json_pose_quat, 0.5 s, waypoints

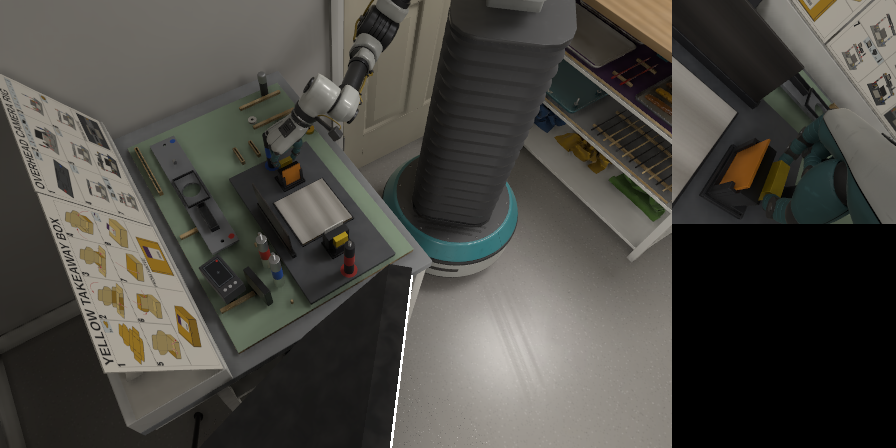R 461 -522 898, -10 -13 -99, 71 -70 2, 17, tips 15 24 124, 15 68 125, 6 45 63, -10 43 56, -22 42 51. Base. Camera 1259 -207 1948, -51 -12 -85, -21 98 -1
{"arm": {"position": [0.461, -0.522, 0.898], "rotation": [0.041, 0.920, 0.384, -0.070], "gripper": 0.017, "thumb": [0.015, 0.024, 0.124], "index": [0.015, 0.068, 0.125], "middle": [0.006, 0.045, 0.063], "ring": [-0.010, 0.043, 0.056], "little": [-0.022, 0.042, 0.051]}, "base": [0.000, 0.000, 0.000]}

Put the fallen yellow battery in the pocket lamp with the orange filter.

{"arm": {"position": [0.461, -0.522, 0.888], "gripper": 0.002, "thumb": [0.016, 0.046, 0.118], "index": [0.018, 0.047, 0.118], "little": [-0.021, 0.042, 0.051]}}
